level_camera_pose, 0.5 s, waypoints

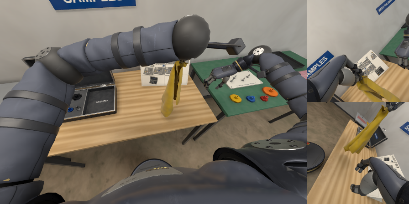R 339 430 413, -4 100 1, -100 -4 7, 45, tips 15 17 125, 24 76 125, 6 76 125, -10 40 66, -21 39 60. L 116 229 376, 8 92 38, -18 39 -90, 0, tips 13 -39 125, 25 -47 125, 6 -51 125, -10 -43 56, -22 -42 51. Base. Head -13 54. Camera 684, 0 81 58, 100 0 0
R585607353496600501400496507045t500500500i500500500m500500500r500500500l500500500 L529557344508592538482539410000t500500500i500500500m500500500r500500500l500500500 B500500500 E500500

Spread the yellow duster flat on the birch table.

Rt500499500i501500500m500501500 Lt505475489i495510496m500510495r500500499l501501501
